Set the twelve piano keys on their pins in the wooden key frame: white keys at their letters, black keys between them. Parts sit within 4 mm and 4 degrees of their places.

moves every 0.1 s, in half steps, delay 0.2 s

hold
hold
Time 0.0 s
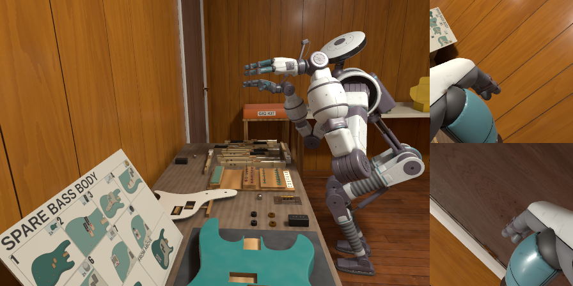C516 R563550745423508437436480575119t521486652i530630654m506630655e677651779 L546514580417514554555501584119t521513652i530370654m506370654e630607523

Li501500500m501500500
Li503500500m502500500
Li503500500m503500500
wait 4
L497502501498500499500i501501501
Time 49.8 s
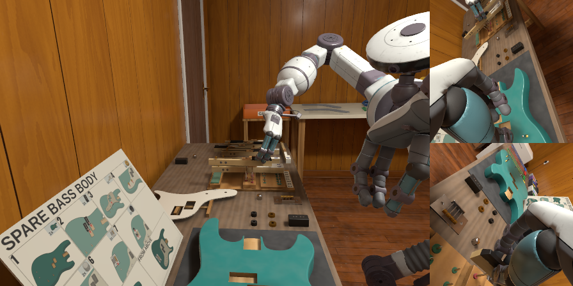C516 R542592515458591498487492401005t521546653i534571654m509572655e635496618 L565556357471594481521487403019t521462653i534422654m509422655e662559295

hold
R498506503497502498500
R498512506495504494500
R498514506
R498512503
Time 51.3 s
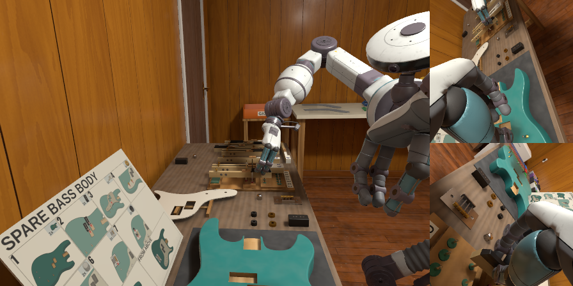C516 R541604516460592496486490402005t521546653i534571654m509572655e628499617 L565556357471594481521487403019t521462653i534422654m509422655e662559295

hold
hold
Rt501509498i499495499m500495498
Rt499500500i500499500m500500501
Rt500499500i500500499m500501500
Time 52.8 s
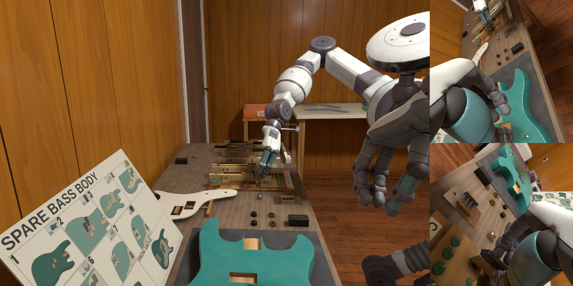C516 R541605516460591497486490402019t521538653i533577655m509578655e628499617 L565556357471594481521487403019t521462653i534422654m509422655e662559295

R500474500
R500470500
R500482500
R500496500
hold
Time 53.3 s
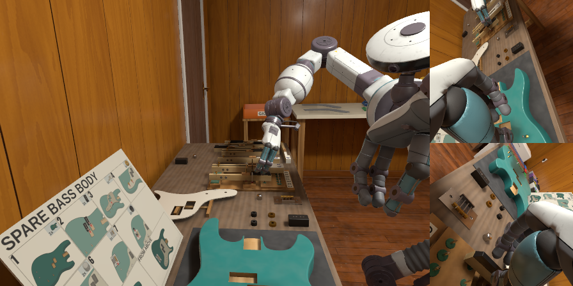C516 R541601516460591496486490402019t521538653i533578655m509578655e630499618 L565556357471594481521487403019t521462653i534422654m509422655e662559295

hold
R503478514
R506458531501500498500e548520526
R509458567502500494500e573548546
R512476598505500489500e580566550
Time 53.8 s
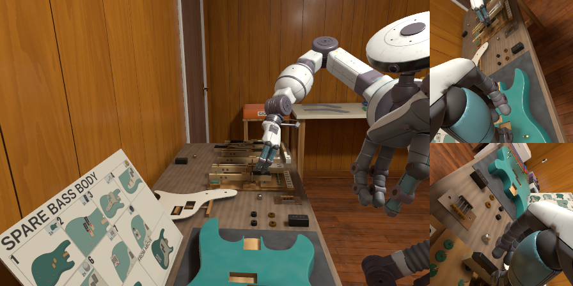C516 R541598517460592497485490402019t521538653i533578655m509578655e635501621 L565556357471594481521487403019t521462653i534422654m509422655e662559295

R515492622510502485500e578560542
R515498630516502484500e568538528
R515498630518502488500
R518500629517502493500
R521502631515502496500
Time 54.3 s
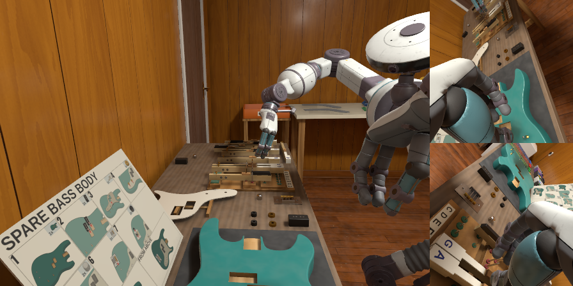C516 R545593541468595502485497401019t521538653i533578655m509578655e651513629 L565556358471594481521487403019t521462653i534422654m509422655e662559295

R519500635512500496500
R517500633507500493500
R515502632505500486500
R514504631495500475500
R512506627486498464500
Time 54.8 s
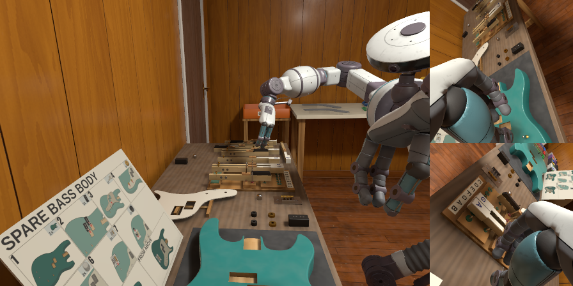C516 R550593575472595511485507401019t521538653i533578655m509578655e669528635 L565556358471594481521487403019t521462653i534422654m509422655e662559295

R507520612485498463500
R504536593487500469500
R504550561494500481500
R503552534
R502536511
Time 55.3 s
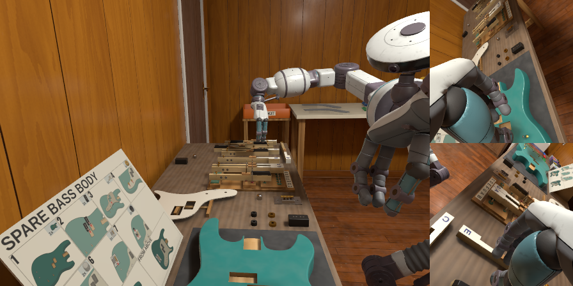C516 R555598605498600499487499401019t521538653i533578655m509578655e664528635 L565556357471594481521487403019t521462653i534422654m509422655e662559295

R501514503504500498500
hold
hold
R500510500500502500500
R501520503
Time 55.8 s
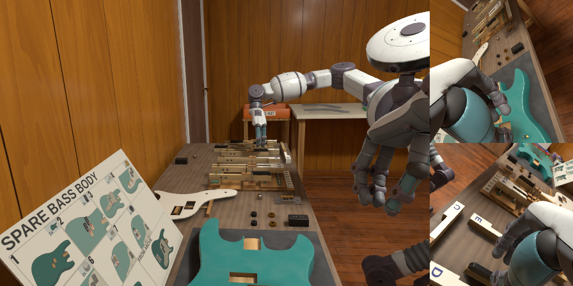C516 R555604608500600500488500401019t521538653i533578655m509578655e662528635 L565556357471594481521487403019t521462653i534422654m509422655e662559295

R501528503
R500530500
R501528498
R500522500
R500512500
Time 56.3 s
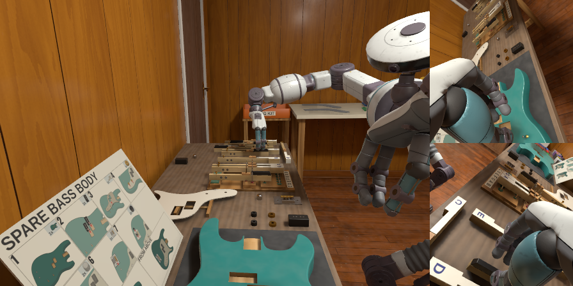C516 R555609608500600500487500401019t521538653i533578655m509578655e662529635 L565556357471594481521487403019t521462653i534422654m509422655e662559295

hold
hold
R500500500
Rt501502501i500497500m500497500
Rt501505501i500494500m500494500
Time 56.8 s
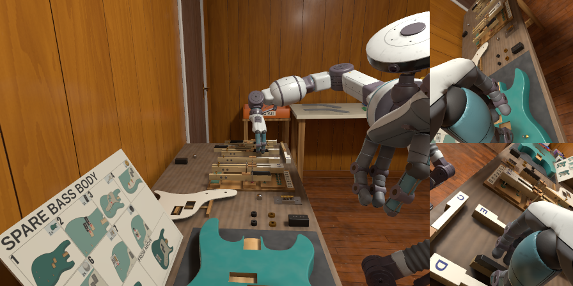C516 R555612608500600500487500401019t521538653i533578655m509578655e661530635 L565556357471594481521487403019t521462653i534422654m509422655e662559295

Rt500506500i500494500
Rt500507499i500494499m500494499
Rt500507499i500494499m500494499
Rt500501500i500499500m500499500
Rt501508498i499496499m499498499
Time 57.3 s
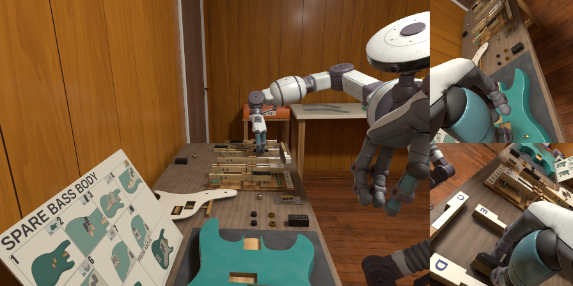C516 R555612608500600500487500401007t521543654i534571655m509571655e661530635 L565556357471594481521487403019t521462653i534422654m509422655e662559295

Rt502516494i498494497m499495497
R500496500t502520492i498491496m499492495
R500472500t502519493m499492496
R500442500i499490497m499491496
R499412494
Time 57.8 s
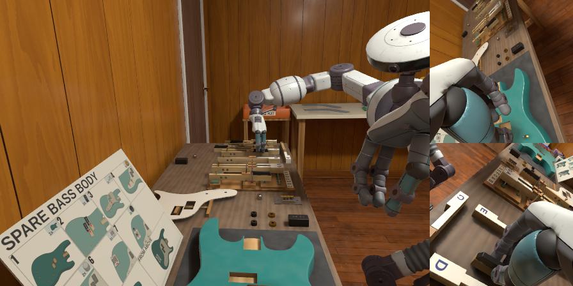C516 R555612608500600500487500401005t521545653i533571654m509571654e661530635 L565556357471594481521487403019t521462653i534422654m509422655e662559295

R498396482499500502500
R495398455500500507500
R491412428500500514500
R489444400500500522500
R488474384499500526500
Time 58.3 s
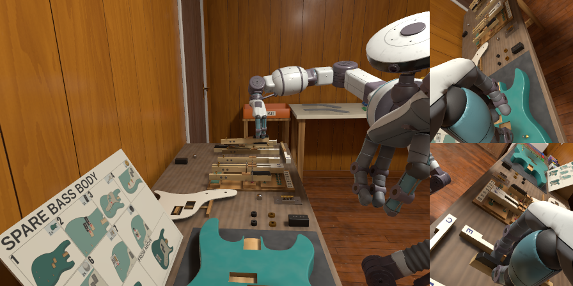C516 R555591604498600500487499401004t521545653i534570655m509571654e665526635 L565556358471594481521487403019t521462653i534422654m509422655e662559295

R484494375497498522500
R482500375495498514500
R480502374494498508500
R480502371494500505500
R480500371493500503500
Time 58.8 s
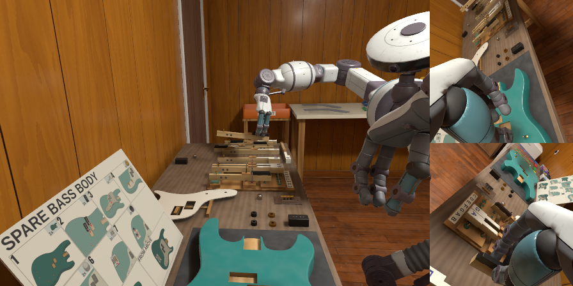C516 R550583572481598499488497401004t521545653i534570655m509571654e663521633 L565556358471594481521487403019t521462653i534422654m509422655e662559295

R480500374493498500500e428438470
R479502376491498492500
R477506379491498484500
R477516392493498485500
R482526410494500491500e419494473
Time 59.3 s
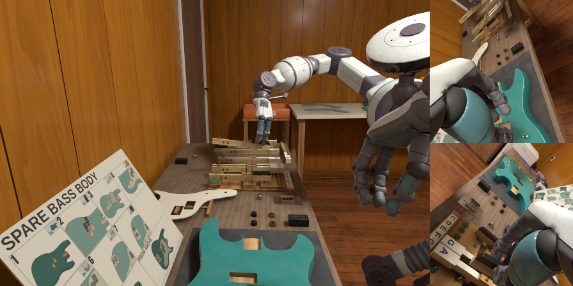C516 R545583543483598495488493401004t521545653i534570655m509571654e648508627 L565556358471594481521487403019t521462653i534422654m509422655e662559295

R489538439495500497500e442518489
R494544467
R497532486497500501500
hold
hold
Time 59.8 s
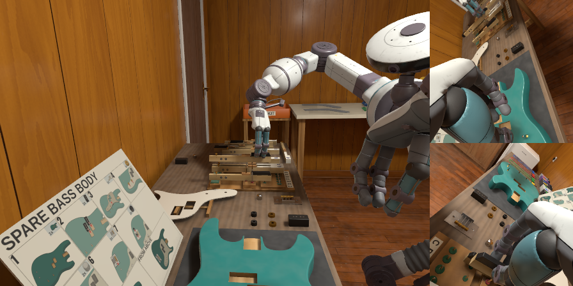C516 R542591523491599492488491401004t521545653i534570655m509571654e629506620 L565556358471594481521487403019t521462653i534422654m509422655e662559295

hold
R502506501498504499500
R502510501498506496500
R502512501
R500510500499502497500
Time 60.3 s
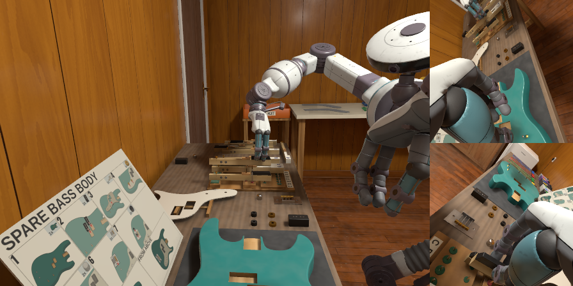C516 R542592522491599491487490401004t521545653i534570655m509571654e629506621 L565556357471594481521487403019t521462653i534422654m509422655e662559295

R500514500
R498516499
R500520500
R500520500
R500522500
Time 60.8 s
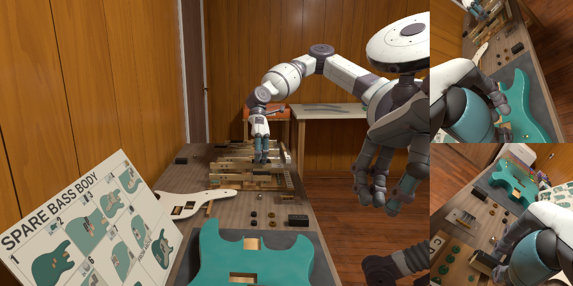C516 R542596522494599491485490402004t521545653i534570655m509571654e627508621 L565556357471594481521487403019t521462653i534422654m509422655e662559295

R500520500
R500512500i497490496
R500504500
hold
hold
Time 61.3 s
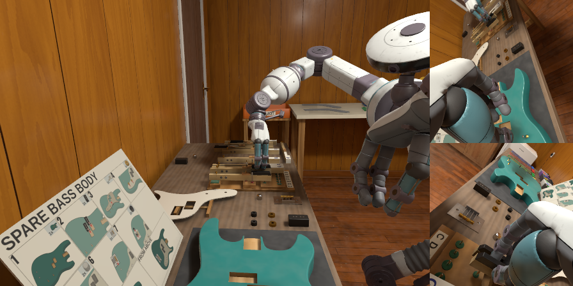C516 R542601523494599491485490402004t521545653i534570655m509571654e626509621 L565556357471594481521487403019t521462653i534422654m509422655e662559295

Rt501509497i499495498m500495498
Rt501500500i501500500m500499500
Rt500499500i500501500m500501500
hold
Rt500500499i500501500m500501500
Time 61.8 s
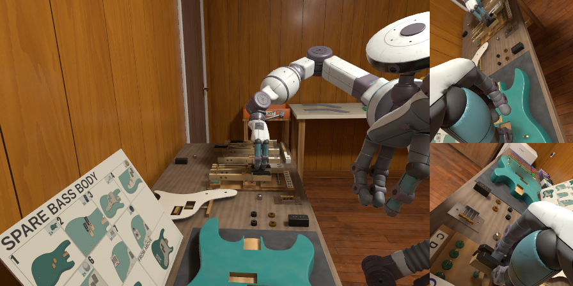C516 R542601523494599491485490402007t521543653i533570655m509571655e626509621 L565556357471594481521487403019t521462653i534422654m509422655e662559295

Ri500501500m500502500
Rt500496500i500505500m500505500
Ri500506500m500505500
hold
hold
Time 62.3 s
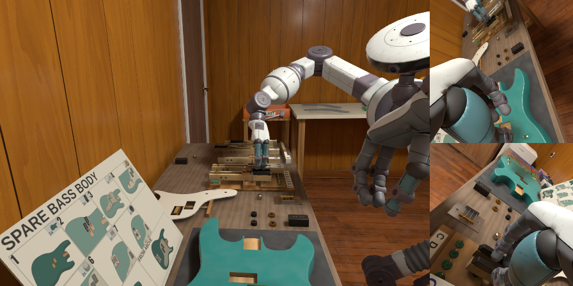C516 R542601523494599491485490402011t521542653i533573655m509574655e626509621 L565556357471594481521487403019t521462653i534422654m509422655e662559295

hold
hold
R500490500
R500474500
R500470500
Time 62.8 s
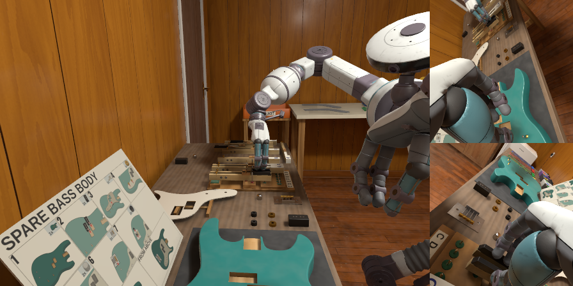C516 R542601523494599491485490402018t521539653i533578655m509577655e626509621 L565556357471594481521487403019t521462653i534422654m509422655e662559295

R500482500
hold
hold
hold
hold
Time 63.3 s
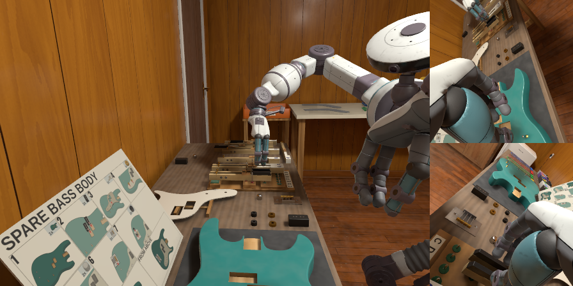C516 R542596523493599491485490402018t521539653i533578655m509577655e628508621 L565556357471594481521487403019t521462653i534422654m509422655e662559295

R505490525502500501500
R510482553502500504500e546504517
R514482585506500509500
R519490603511500515500
R521496614518502523500
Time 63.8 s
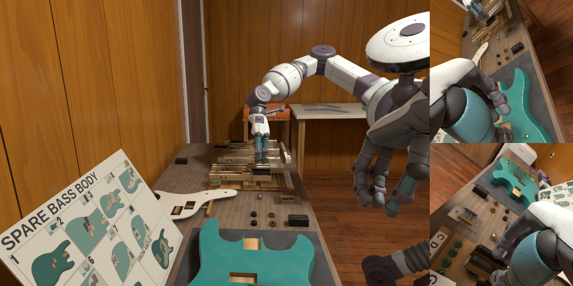C516 R542595527492599492485491402018t521539653i533578655m509577655e632508623 L565556357471594481521487403019t521462653i534422654m509422655e662559295

R523500618523502526500
R523500621524502522500
R521500624521502515500
R520502626515502506500
R519502627513502499500
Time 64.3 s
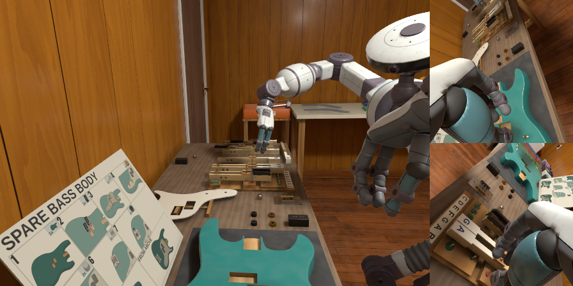C516 R547593557474597506485502401018t521539653i533578655m509577655e658519632 L565556357471594481521487403019t521462653i534422654m509422655e662559295

R518500629512500496500
R518500629511500495500
R518500629511502495500
R518500629507502493500
R515500630497500483500
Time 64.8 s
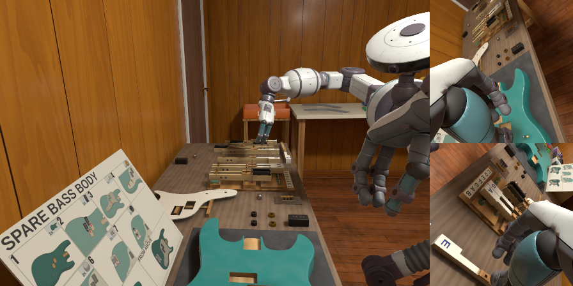C516 R552593589473595515485511402018t521539653i533578655m509577655e675535636 L565556357471594481521487403019t521462653i534422654m509422655e662559295

R514500631484500470500
R510502629480500466500
R508506625480500469500
R509520611486500478500
R509534589493500485500
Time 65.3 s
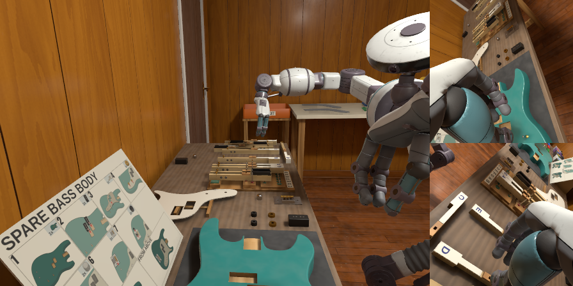C516 R557594622488599507486506401018t521539653i533578655m509577655e673534636 L565556357471594481521487403019t521462653i534422654m509422655e662559295

R507548556498500492500
R504550529
R500534510
hold
R500500500
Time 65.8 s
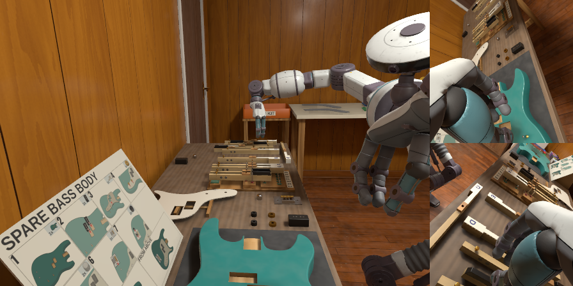C516 R560602641500600499487499401018t521539653i533578655m509577655e662530635 L565556358471594481521487403019t521462653i534422654m509422655e662559295

R500500500
R499502502
R497510501
R496520502
R497526501
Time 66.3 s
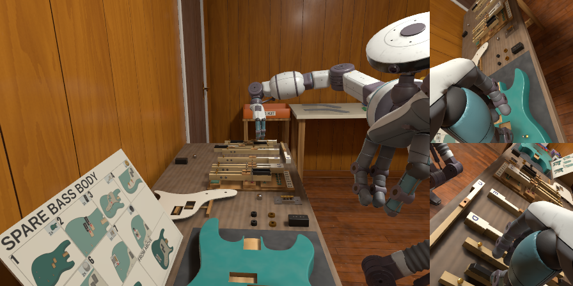C516 R560604641500600500487500401018t521539653i533578655m509577655e662530635 L565556357471594481521487403019t521462653i534422654m509422655e662559295

R500528500
R501522498
R500516500
R498512499
R498512499
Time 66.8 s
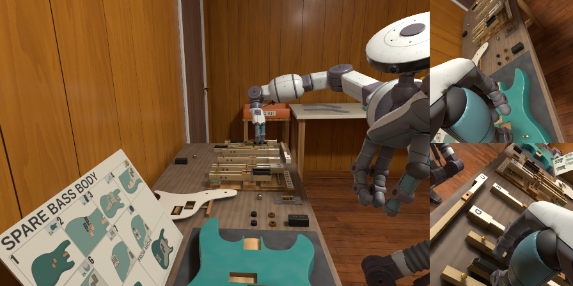C516 R560610641500600500487500401018t521539653i533578655m509577655e661531635 L565556357471594481521487403019t521462653i534422654m509422655e662559295

hold
hold
hold
Rt501502500i500498500m500498500
Rt501505500i500495500m500495500
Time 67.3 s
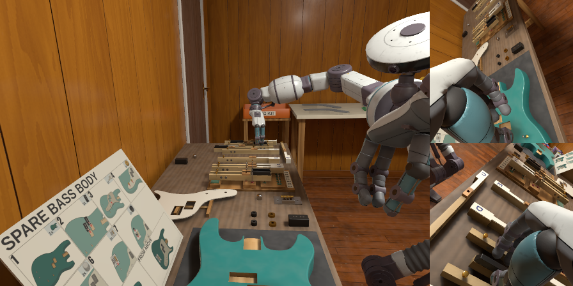C516 R559612641500600500487500401018t521539653i533578655m509577655e660532635 L565556357471594481521487403019t521462653i534422654m509422655e662559295

Rm500495500
Rt500504500i500495500m500494500
Rt500504500i500495500m500494500
Rt500499500i500495500m500499500
Rm500501499
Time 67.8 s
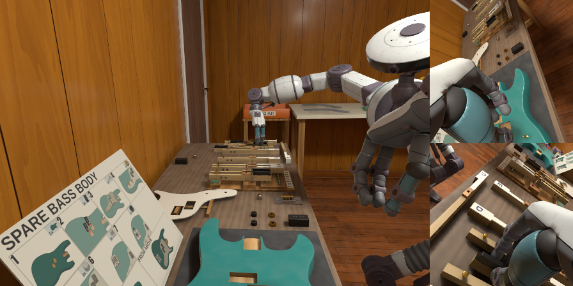C516 R559612641500600500487500401008t521543653i533572655m509572655e660532635 L565556357471594481521487403019t521462653i534422654m509422655e662559295

Rt501508498i500497499m500496498
Rt501517495i499495498m500492497
Rt502522493i498493497m499490496
R501496498t502520493i498492496
R501470498i498491497m499490496
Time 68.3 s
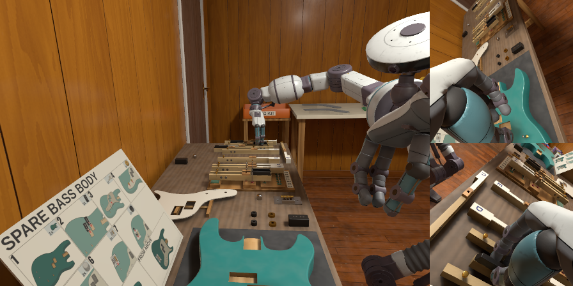C516 R559612641500600500487500401006t522543653i534569655m509569654e660532635 L565556357471594481521487403019t521462653i534422654m509422655e662559295

R499438497i499491497
R498404492
R496388478
R493396444500500507500
R489420410499500516500
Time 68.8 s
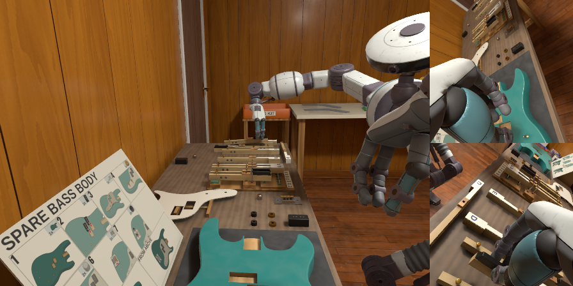C516 R559598640500600500487500401004t522544653i534569655m509569655e663528635 L565556358471594481521487403019t521462653i534422654m509422655e662559295

R489456386498500523500
R486482373499500526500
R483498367496500519500
R481500363494500513500
R478500363493498507500
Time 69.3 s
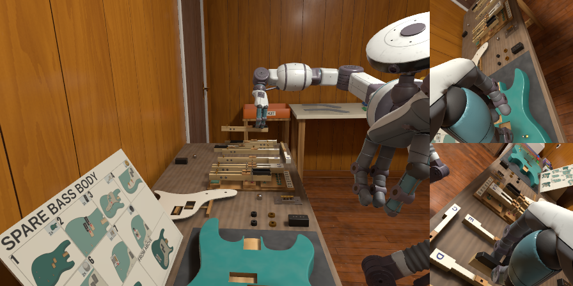C516 R556584618486599501487499401004t522544653i534569655m509569655e672533636 L565556357471594481521487403019t521462653i534422654m509422655e662559295

R478502363492498504500
R478502363492500502500
R480502364491500499500
R479500366491498492500e430428478
R476504369491498484500
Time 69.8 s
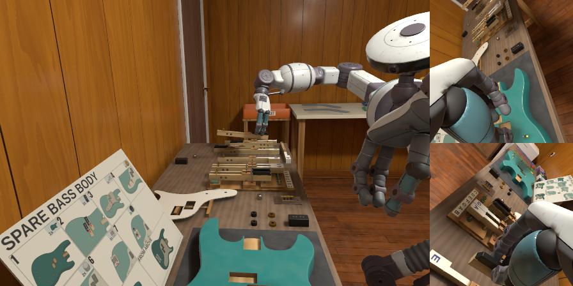C516 R550584583481598497487494401004t522544653i534569655m509569655e668527635 L565556357471594481521487403019t521462653i534422654m509422655e662559295

R477514379493498485500
R481526397492500490500
R487538430
R493546461496500499500
R497534483
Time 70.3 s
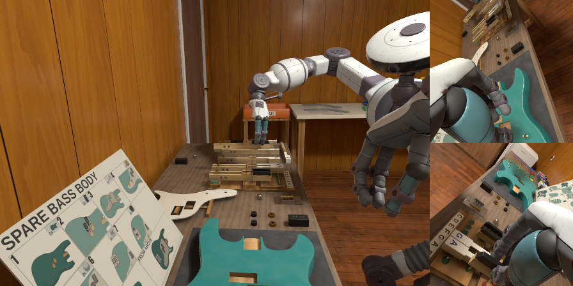C516 R545587550492599492487491401004t522544653i534569655m509569655e646510627 L565556357471594481521487403019t521462653i534422654m509422655e662559295

R499516494m499489495
hold
hold
R501502498499498504500
R499506497
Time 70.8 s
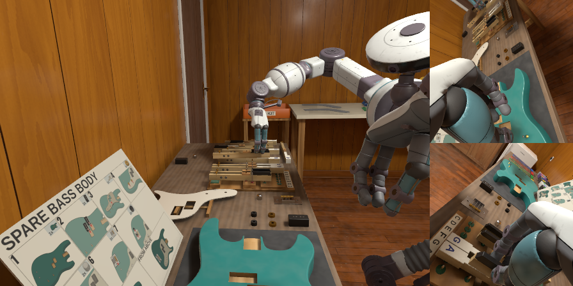C516 R545592546492599490487489401004t522544653i534569655m510569655e644511627 L565556358471594481521487403019t521462653i534422654m509422655e662559295

R498508499499498504500
R498510499
R500514500
R500518500
R500520500e494500498
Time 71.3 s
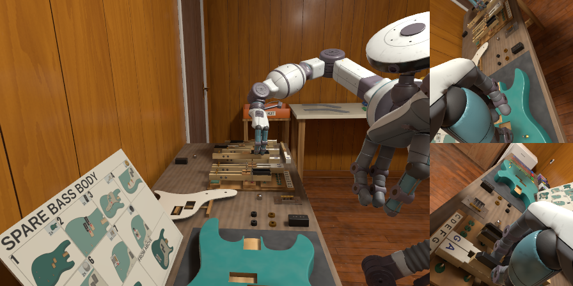C516 R544594546490599490489488401004t522544653i534569655m510569655e644513628 L565556357471594481521487403019t521462653i534422654m509422655e662559295

R500520500
R500518500500500500500
R500518500
R500520500
R500520500
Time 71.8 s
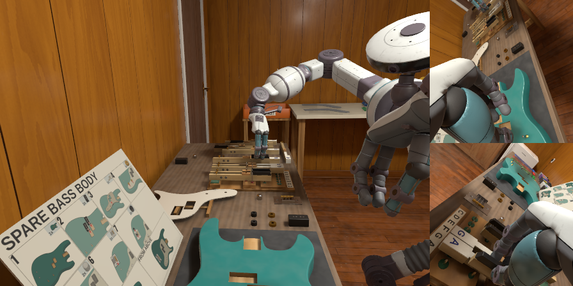C516 R544599546490599490489488401004t522544653i534569655m510569655e642513628 L565556357471594481521487403019t521462653i534422654m509422655e662559295

Rt501519494m498489494
hold
hold
hold
R500500500t501514496i498494498m500492496
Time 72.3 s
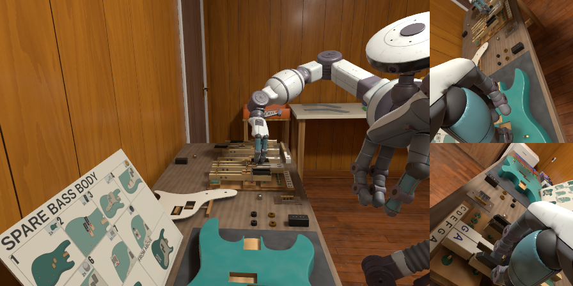C516 R544602546490599490489488401004t522544653i534569655m509569655e641515628 L565556357471594481521487403019t521462653i534422654m509422655e662559295

Rt500505499i499498500m500497499
Rt500499500i500501500m500501500
hold
Ri500501500m500501500
Rt500500499i500501500m500501500
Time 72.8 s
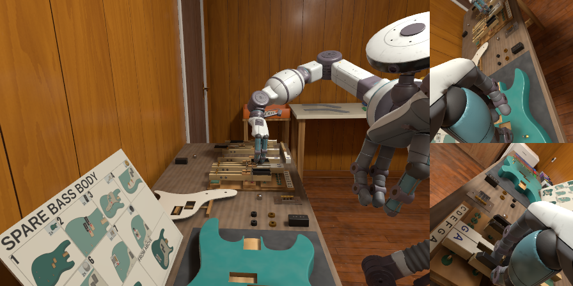C516 R544602546490599490489488401007t522542654i534570655m509570655e641515628 L565556357471594481521487403019t521462653i534422654m509422655e662559295

Rt500498500i500503500m500503500
Rt500494499i500507499m500508499
Rt500496500i500506500
Rt500498500i500504500m500504500
hold
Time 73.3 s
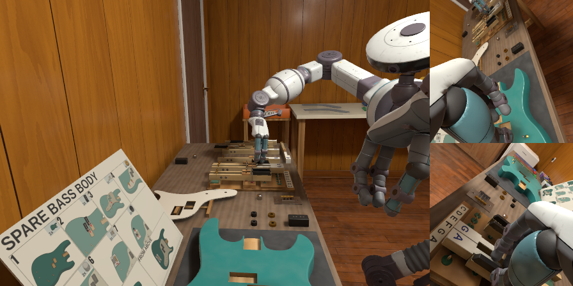C516 R544602546490599490489488401013t522540653i534574655m509574655e642515628 L565556357471594481521487403019t521462653i534422654m509422655e662559295

Rt500501500
R500498500
R500484500
R500470500
R500474500
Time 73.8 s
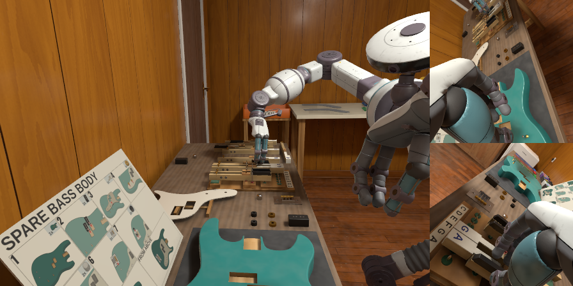C516 R544602546490599490489488401019t522538653i534578655m509578655e642515628 L565556357471594481521487403019t521462653i534422654m509422655e662559295

hold
R500500500
hold
hold
Re501516506
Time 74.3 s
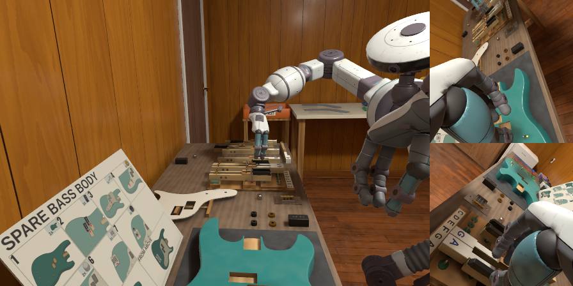C516 R544598546490599490489488401019t522538653i534578655m509578655e643514628 L565556357471594481521487403019t521462653i534422654m509422655e662559295

Re504534512
R500500500e503544514
Re505542513
Re504542512
Re502544511
